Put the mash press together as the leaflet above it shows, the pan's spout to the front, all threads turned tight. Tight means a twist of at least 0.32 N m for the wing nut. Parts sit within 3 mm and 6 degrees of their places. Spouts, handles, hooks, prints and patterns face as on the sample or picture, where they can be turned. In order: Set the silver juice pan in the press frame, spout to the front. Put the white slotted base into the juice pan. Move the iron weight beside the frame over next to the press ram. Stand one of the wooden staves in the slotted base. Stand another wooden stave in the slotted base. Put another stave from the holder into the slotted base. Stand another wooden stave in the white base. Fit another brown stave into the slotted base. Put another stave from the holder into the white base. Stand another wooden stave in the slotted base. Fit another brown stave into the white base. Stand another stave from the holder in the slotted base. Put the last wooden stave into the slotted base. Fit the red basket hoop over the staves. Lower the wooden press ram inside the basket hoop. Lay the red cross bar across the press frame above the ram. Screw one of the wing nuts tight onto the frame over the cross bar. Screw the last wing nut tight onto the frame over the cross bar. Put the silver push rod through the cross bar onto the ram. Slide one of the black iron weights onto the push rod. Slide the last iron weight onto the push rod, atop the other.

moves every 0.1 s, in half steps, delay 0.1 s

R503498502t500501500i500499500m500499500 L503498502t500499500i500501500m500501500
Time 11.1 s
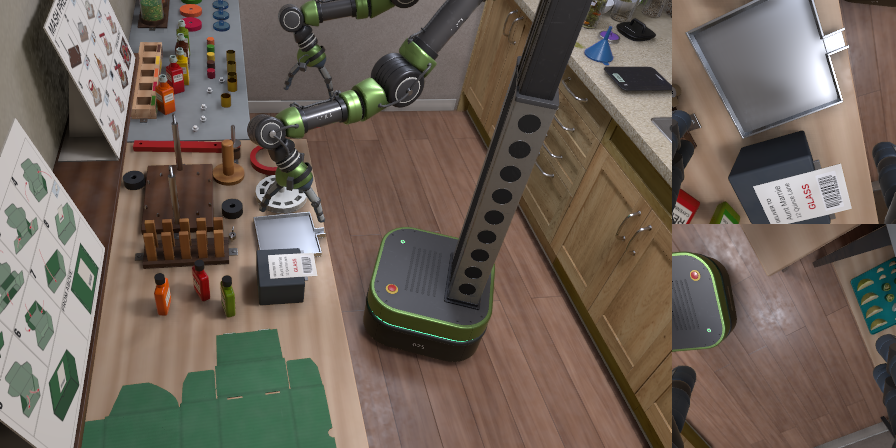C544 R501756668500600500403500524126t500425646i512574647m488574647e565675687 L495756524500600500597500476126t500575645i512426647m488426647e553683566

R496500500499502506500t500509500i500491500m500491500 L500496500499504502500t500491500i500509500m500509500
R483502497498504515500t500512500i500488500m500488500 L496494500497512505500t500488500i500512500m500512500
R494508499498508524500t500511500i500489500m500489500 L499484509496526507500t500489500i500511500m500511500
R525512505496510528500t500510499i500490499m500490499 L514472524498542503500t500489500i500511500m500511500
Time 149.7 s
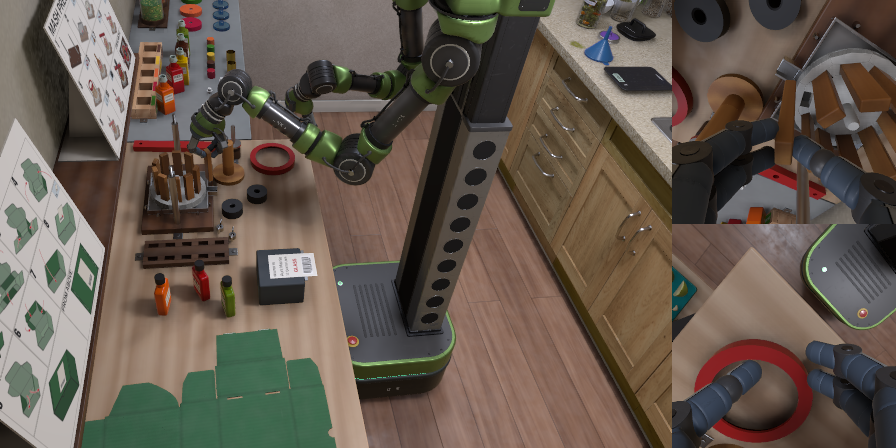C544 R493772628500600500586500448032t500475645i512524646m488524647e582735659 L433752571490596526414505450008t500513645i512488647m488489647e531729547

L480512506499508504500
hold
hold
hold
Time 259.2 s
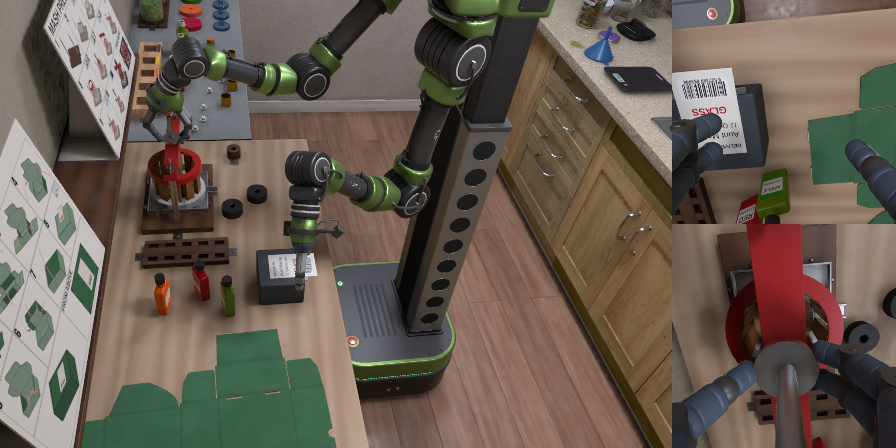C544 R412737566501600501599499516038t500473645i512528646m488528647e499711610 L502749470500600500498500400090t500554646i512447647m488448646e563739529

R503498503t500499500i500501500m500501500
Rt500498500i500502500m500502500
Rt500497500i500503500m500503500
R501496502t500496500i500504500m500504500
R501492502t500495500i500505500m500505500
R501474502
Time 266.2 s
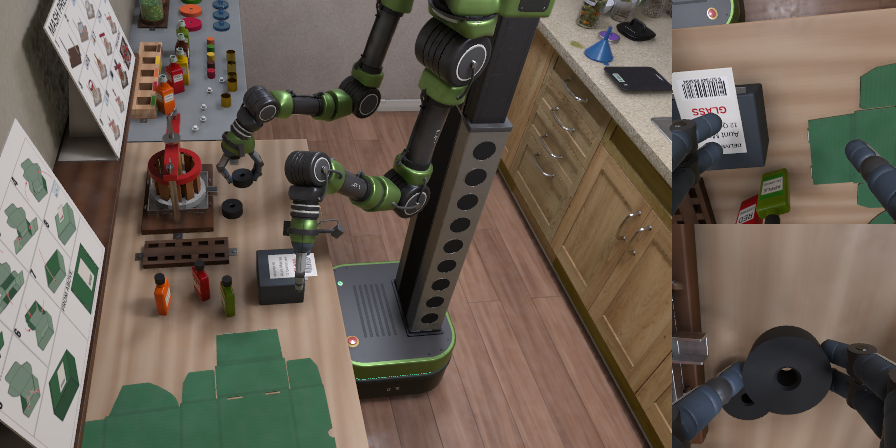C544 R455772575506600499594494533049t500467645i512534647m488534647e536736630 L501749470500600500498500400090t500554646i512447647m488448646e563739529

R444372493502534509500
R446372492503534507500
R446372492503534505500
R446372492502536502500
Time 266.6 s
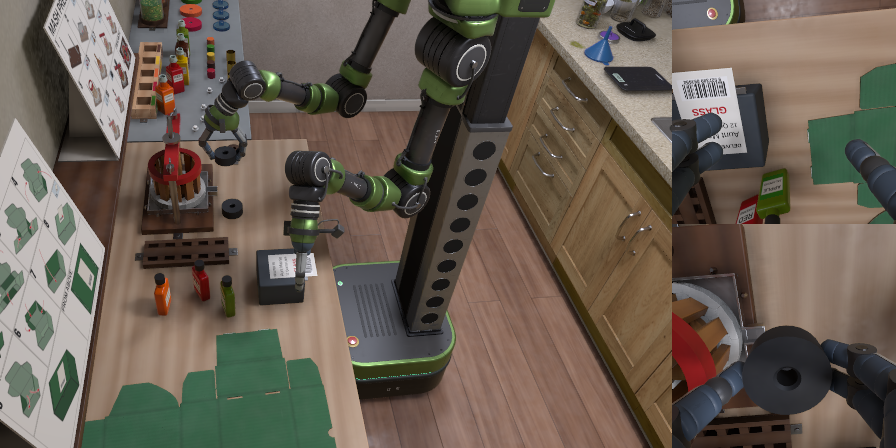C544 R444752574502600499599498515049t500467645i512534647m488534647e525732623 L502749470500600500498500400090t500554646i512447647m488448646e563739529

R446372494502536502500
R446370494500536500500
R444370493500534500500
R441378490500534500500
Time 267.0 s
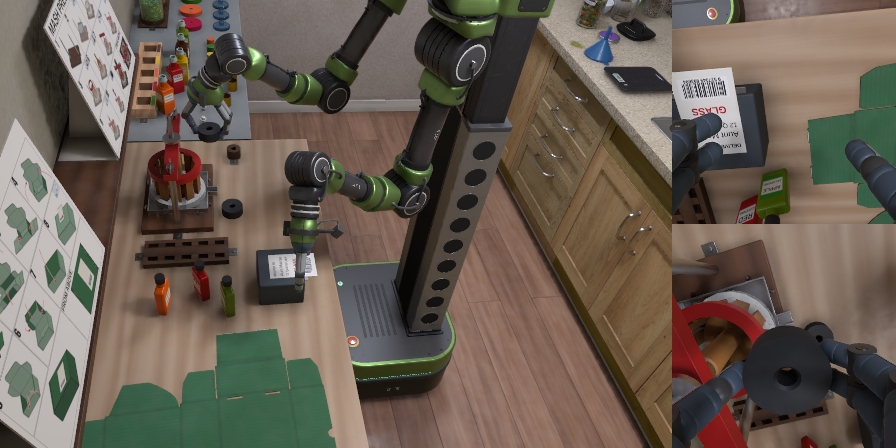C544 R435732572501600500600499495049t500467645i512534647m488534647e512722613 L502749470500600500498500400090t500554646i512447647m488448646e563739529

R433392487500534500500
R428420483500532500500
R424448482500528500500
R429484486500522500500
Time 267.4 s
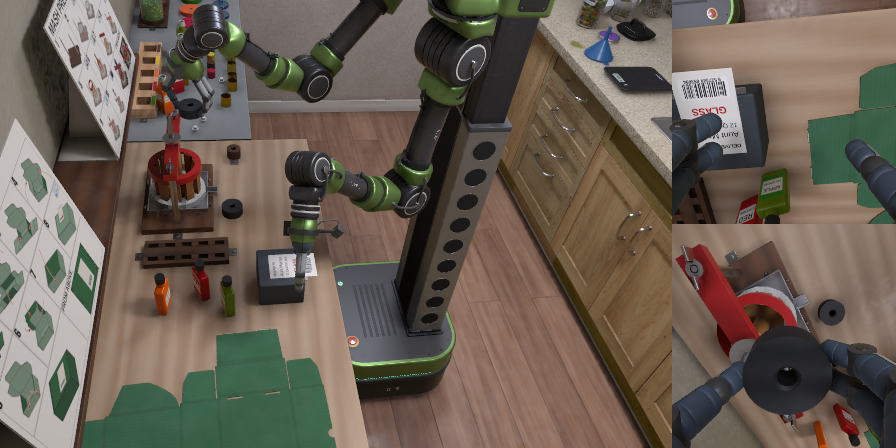C544 R424714570501600500597499476049t500467645i512534647m488534647e499708605 L502749470500600500498500400090t500554646i512447647m488448646e563739529

R439510488500518500500
R463516493
R482510498
hold
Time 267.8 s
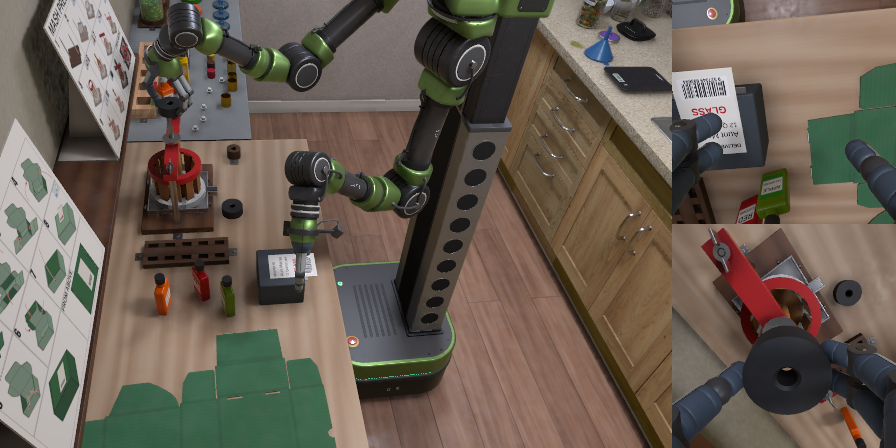C544 R413714567502600500594498465049t500467645i512534647m488534647e492700603 L502749470500600500498500400090t500554646i512447647m488448646e563739529

hold
hold
hold
R502500500502500500500
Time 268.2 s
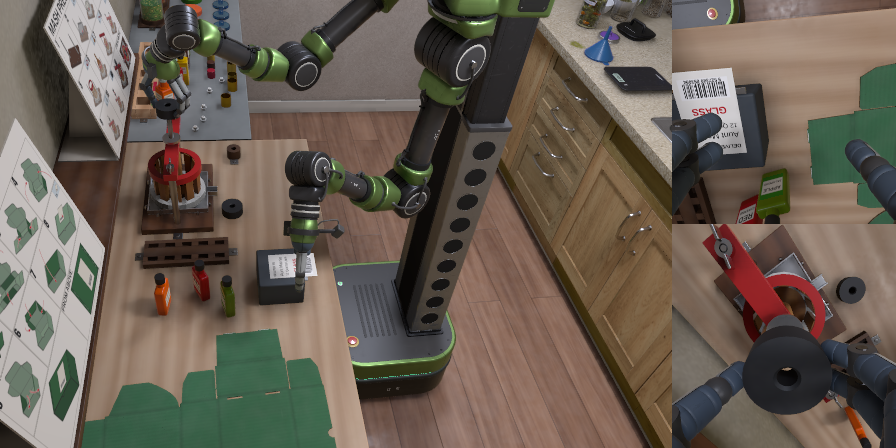C544 R412715567501600500593499464049t500467645i512534647m488534647e492700603 L502749470500600500498500400090t500554646i512447647m488448646e563739529

R504506501
R504510501
R503514503
R503526503
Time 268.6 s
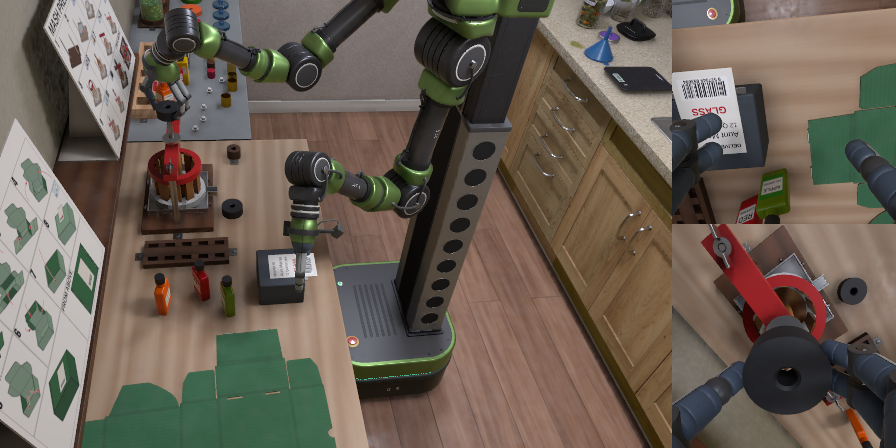C544 R412717567501600501593499464049t500467645i512534647m488534647e493700603 L502749470500600500498500400090t500554646i512447647m488448646e563739529

R503540503
R503550503
R504554501
R502550500
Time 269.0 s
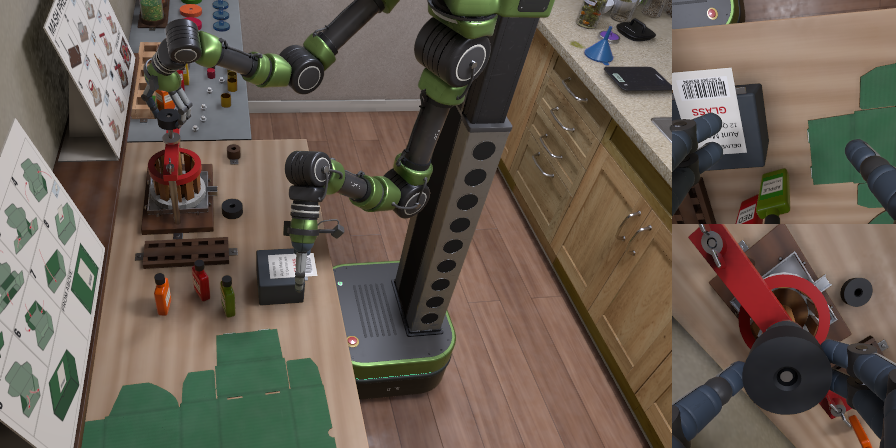C544 R412723567501600501593499464049t500467645i512534647m488534647e494702603 L502749470500600500498500400090t500554646i512447647m488448646e563739529

R503546503
R503536503
R503528503
R503516503
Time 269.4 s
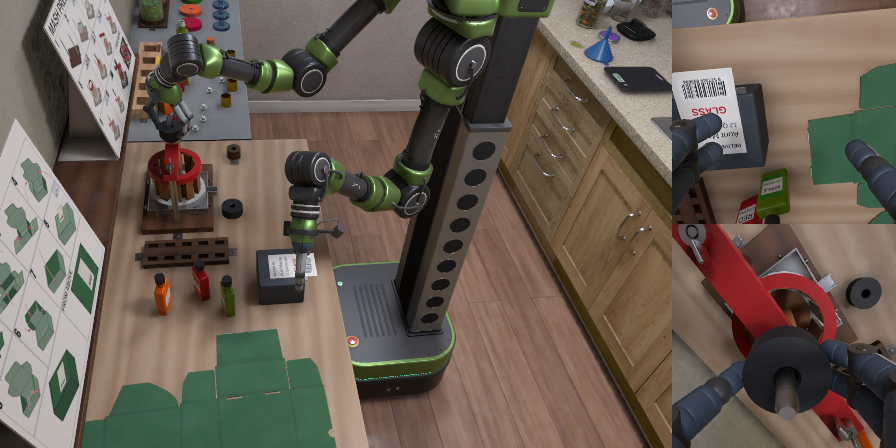C544 R412732566501600501593499464049t500467645i512534647m488534647e496705605 L502749470500600500498500400090t500554646i512447647m488448646e563739529

hold
hold
R502496502
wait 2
R502498502t500511498i500490498m500490498
Rt500499500i500499500m500499500
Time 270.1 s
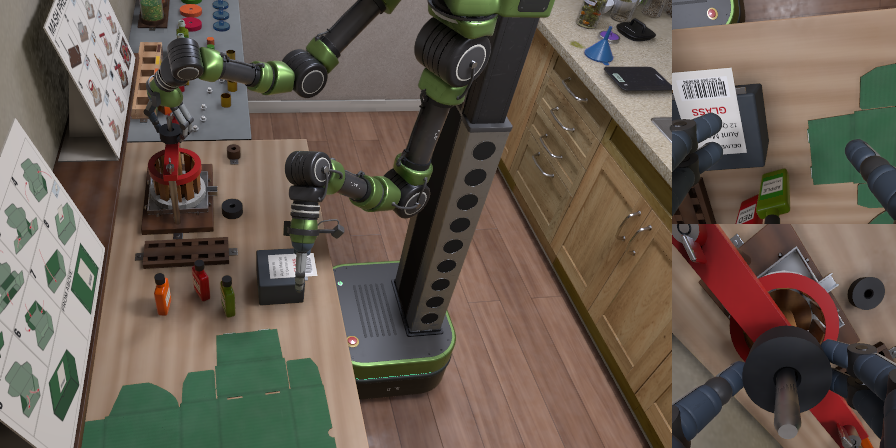C544 R412733566501600501593499464050t500467645i512534647m488534647e496706605 L502749470500600500498500400090t500554646i512447647m488448646e563739529

R503496503t500499500i500502500m500502500
Rt500498500i500503500m500503500
R503494503t500497500i500504500m500504500
R501490502t500492500i500507500m500507500
R500474502m500505500
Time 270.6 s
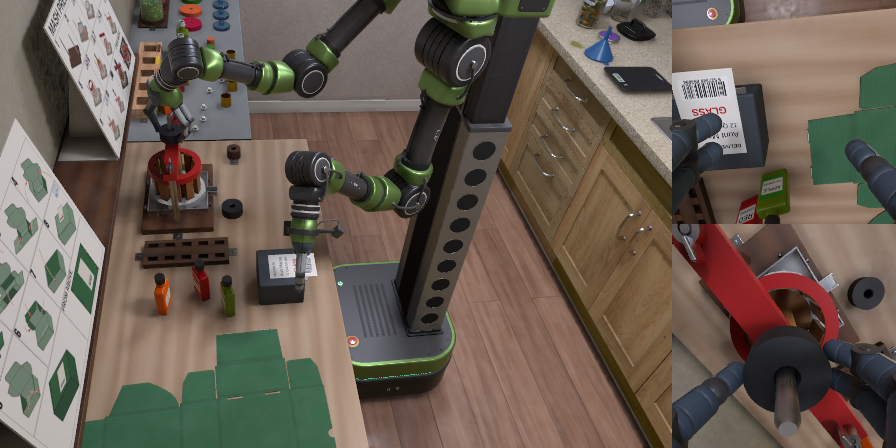C544 R413733566501600501593499464057t500463645i512537647m488538647e496706605 L502749470500600500498500400090t500554646i512447647m488448646e563739529

R498456500500498500500t500496500i500503500m500502500
R505446505500502500500t500496500i500503500m500502500
R517448514500506502500m500502500
R538462529501516502500
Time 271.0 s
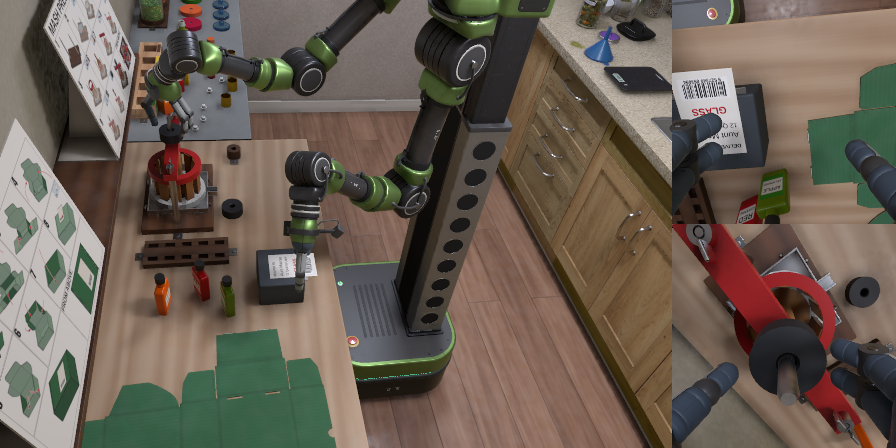C544 R412727566501600501593499464067t500457645i512542647m488542647e495704604 L502749470500600500498500400090t500554646i512447647m488448646e563739529

R558480540501526504500
R573502541503534505500
R578524536503536505500
R578554518503538503500
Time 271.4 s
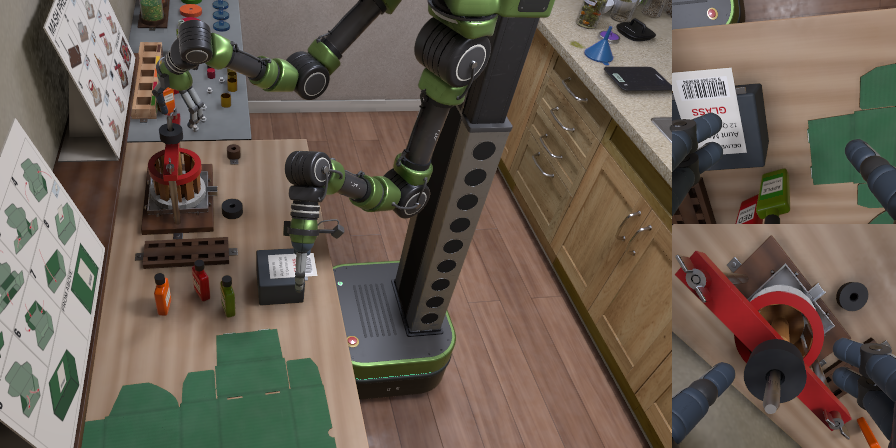C544 R420723571499600501588501453071t500455645i512543647m488543647e499709605 L502749470500600500498500400090t500554646i512447647m488448646e563739529

R574580501502538500500
R570600483500540498500
R566610472499538498500
R561616465498538500500
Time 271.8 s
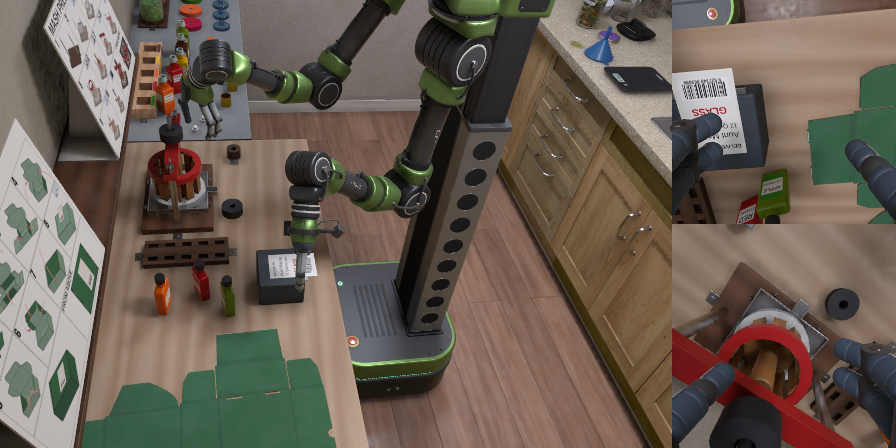C544 R432734572498600502576503435071t500455645i512544647m488543647e508717607 L502749470500600500498500400090t500554646i512447647m488448646e563739529

R560618463498536500500
R558618462498536500500
R556618462498536500500
R554618463498534500500
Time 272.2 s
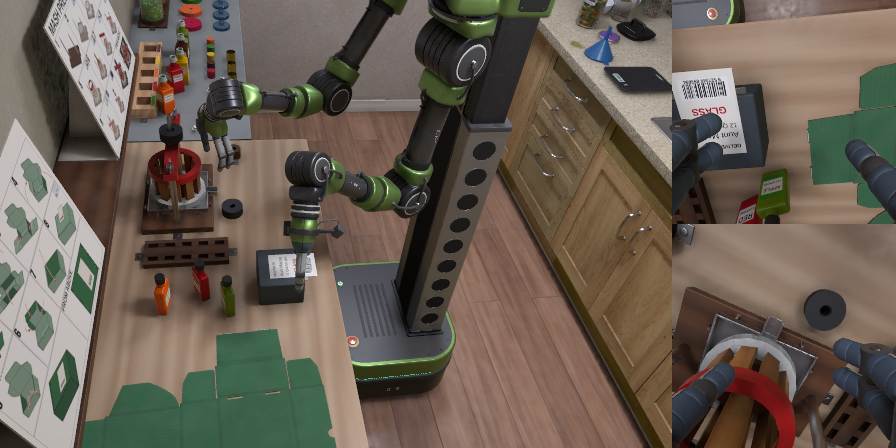C544 R442754566499600502561502421071t500455645i512544647m488543647e515721607 L502749470500600500498500400090t500554646i512447647m488448646e563739529

R550618462498532500500
R540606468498526500500
R528588476498520500500
R515556487
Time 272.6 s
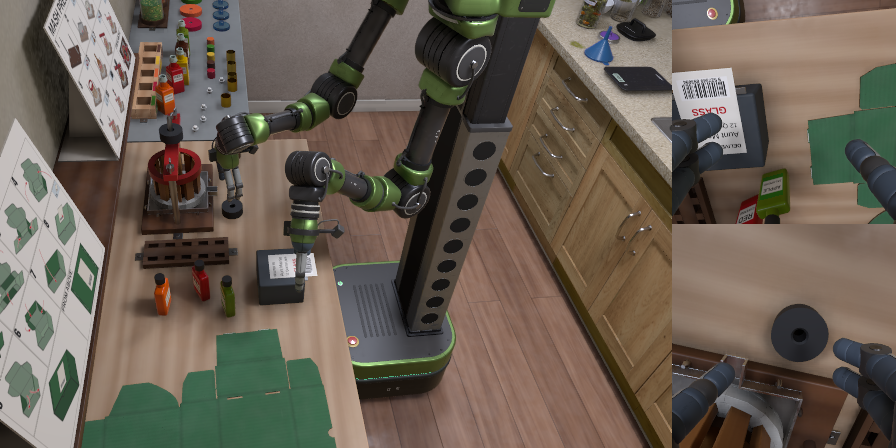C544 R450773559500600501545501411071t500455645i512544647m488543647e518722605 L502749470500600500498500400090t500554646i512447647m488448646e563739529

hold
R504508499
R502500500498500502500
hold
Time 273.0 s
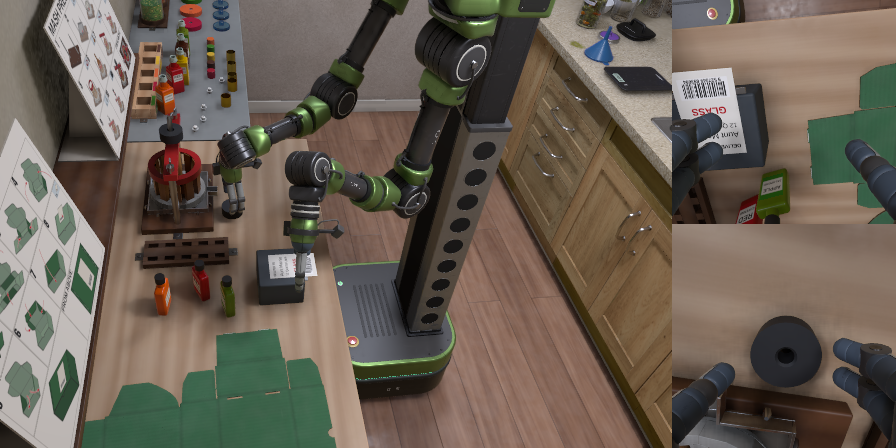C544 R451781557500600501541501409071t500455645i512544647m488543647e518721604 L502749470500600500498500400090t500554646i512447647m488448646e563739529

R502498502
hold
R501506504
R503520503
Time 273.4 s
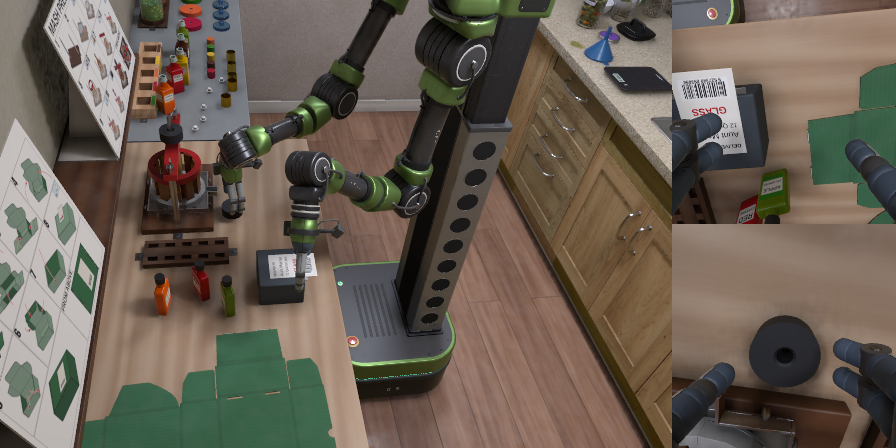C544 R451781557499600500541500409071t500455645i512544647m488543647e518721604 L502749470500600500498500400090t500554646i512447647m488448646e563739529

R503532503498500500500
R503540503
R501534502
hold
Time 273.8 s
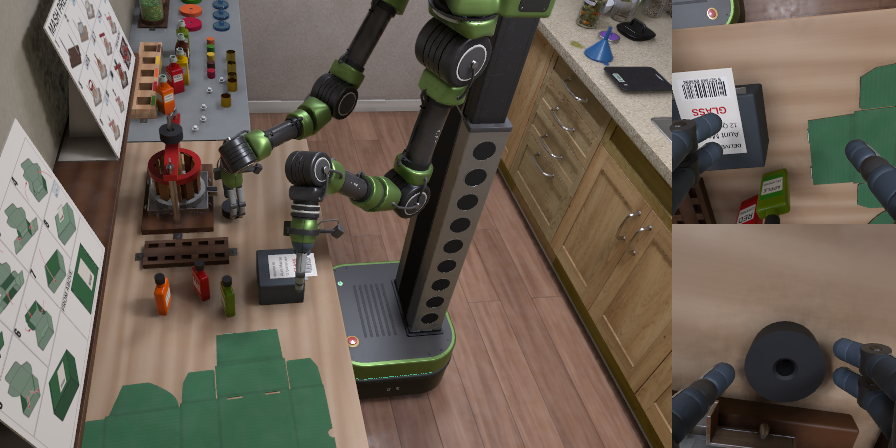C544 R452786557500600500541500409071t500455645i512544647m488543647e518721604 L502749470500600500498500400090t500554646i512447647m488448646e563739529

R501508502500500500500
hold
Rt500505501i500495500m500495500
hold
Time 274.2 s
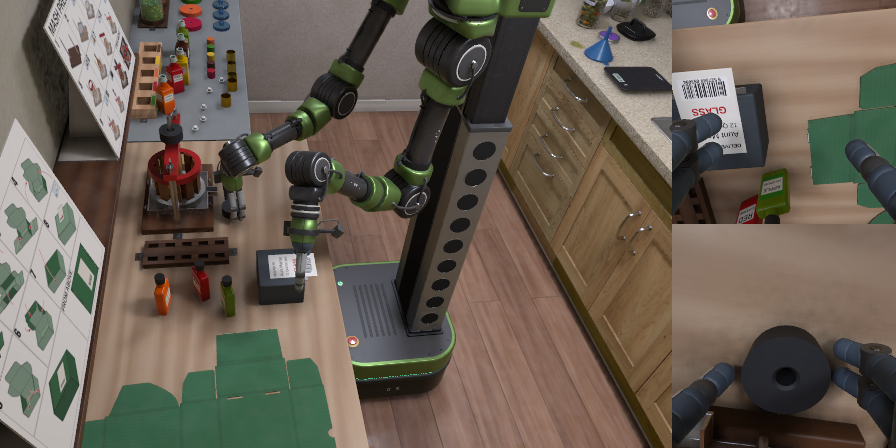C544 R452788558500600500541500409071t500455645i512543647m488543647e518721604 L502749470500600500498500400090t500554646i512447647m488448646e563739529

Rt500505500i500495500m500495500
Rt500505500i500495500m500495500
Rt500505500i500495500m500495500
Rt500505500i500495500m500495500
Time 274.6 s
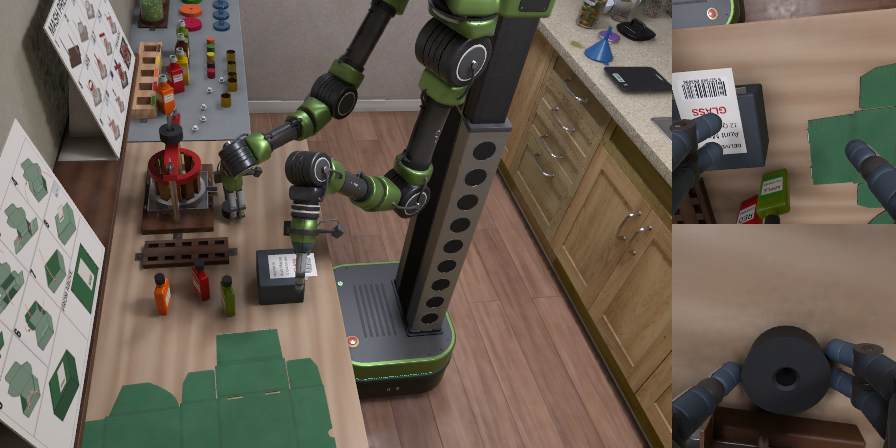C544 R452788558500600500541500409058t500462646i512537647m488537647e518721604 L502749470500600500498500400090t500554646i512447647m488448646e563739529

Rt500505500i500495500m500495500
Rt500502500i500495500m500499500
Rt500504499i500497499m500497499
Rt500513497i500491498m500490498
Rt500521494i500485496m500484496
Rt500522493i500483496m500482496
R502492500t500522494i500482496m500481496
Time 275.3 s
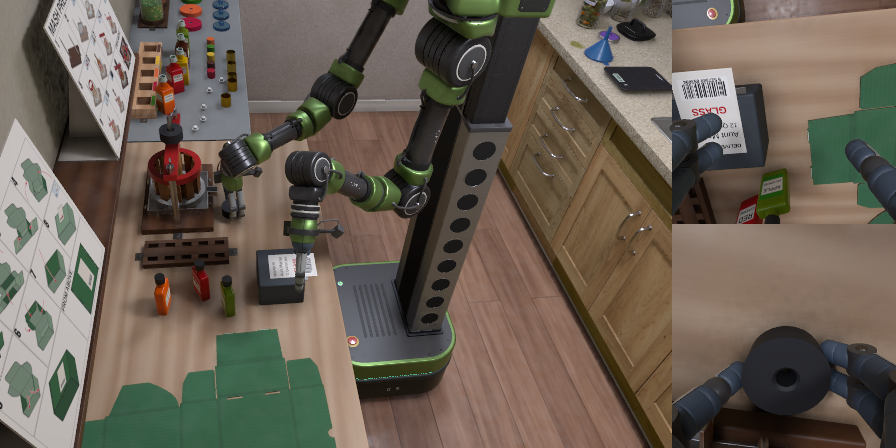C544 R452788558500600500541500409050t500467645i512533646m488534646e518721604 L502749470500600500498500400090t500554646i512447647m488448646e563739529

R502482500
R502476500
hold
hold
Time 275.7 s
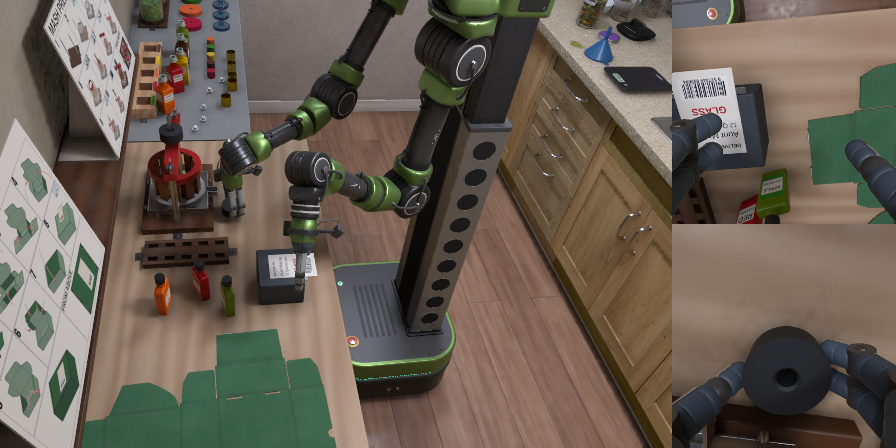C544 R452786557500600500541500409049t500467645i512533646m488534646e518721604 L502749470500600500498500400090t500554646i512447647m488448646e563739529

R502490502
hold
hold
R494466507500496500500
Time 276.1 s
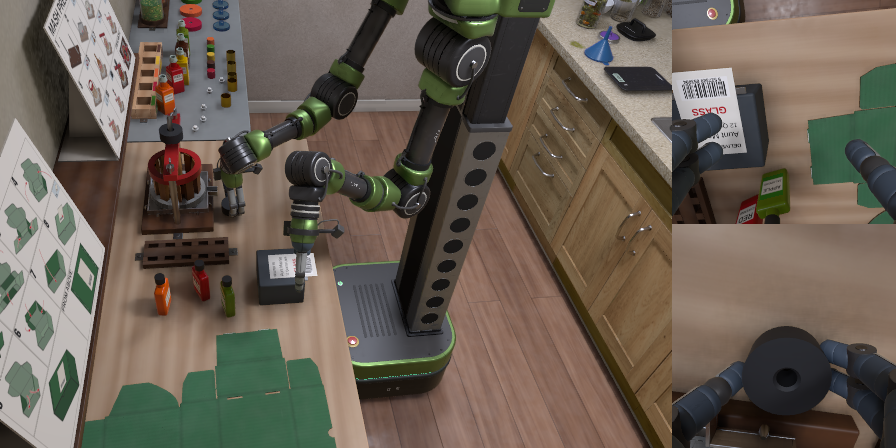C544 R452785557500600500541500409049t500467645i512533646m488534646e518721604 L502749470500600500498500400090t500554646i512447647m488448646e563739529

R487434511500492500500
R476396515500488500500
R469376518500484500500
R463364518500482500500
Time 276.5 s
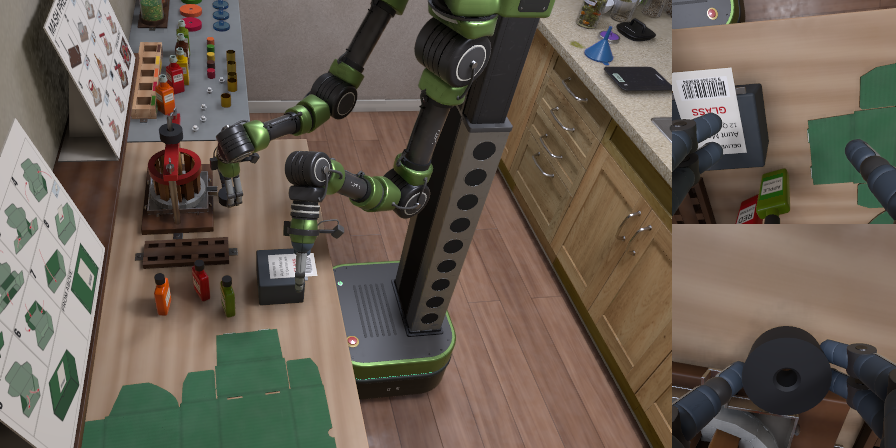C544 R449775559500600500545500411049t500467645i512533646m488534646e518722605 L502749470500600500498500400090t500554646i512447647m488448646e563739529

R459360517500480500500
R458360515500478500500
R456360514500478500500
R455362516500476500500
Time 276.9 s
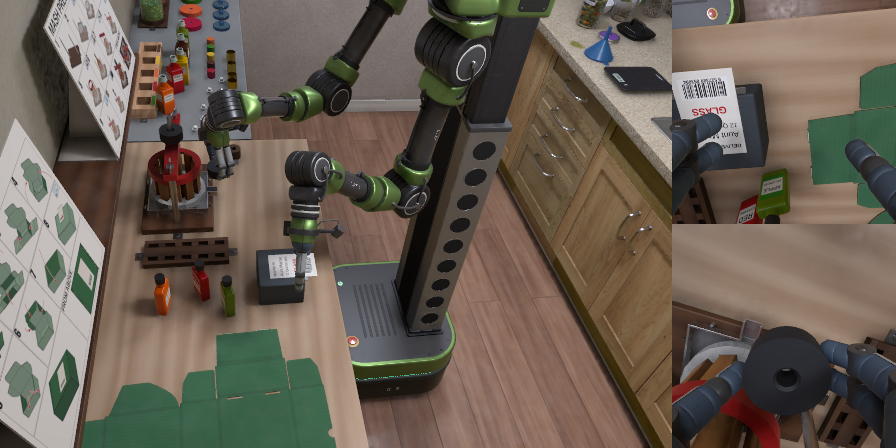C544 R442753561500600500555500416049t500467645i512533646m488534646e514719604 L502749470500600500498500400090t500554646i512447647m488448646e563739529

R453362516500476502500
R451362517500474502500
R449364517500474502500
R445370514500474500500
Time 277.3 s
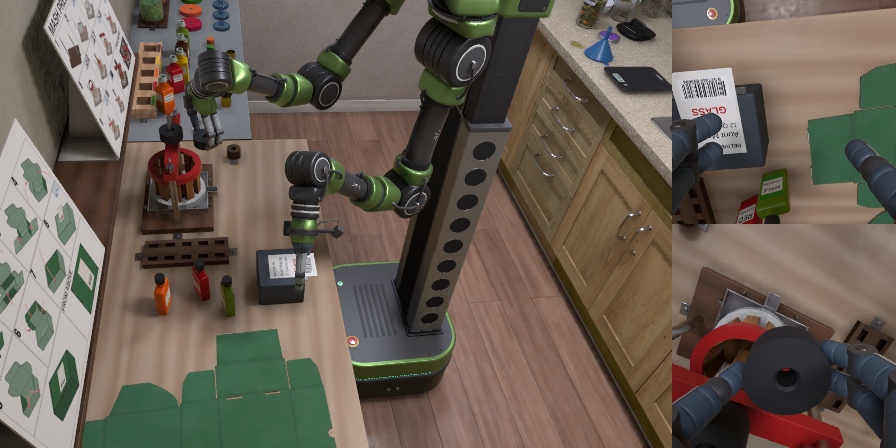C544 R434731563500600499566500425049t500467645i512533646m488534646e506713602 L502749470500600500498500400090t500554646i512447647m488448646e563739529

R441382515500476500500
R433410515500478500500
R427442516498480500500
R427482516498482500500
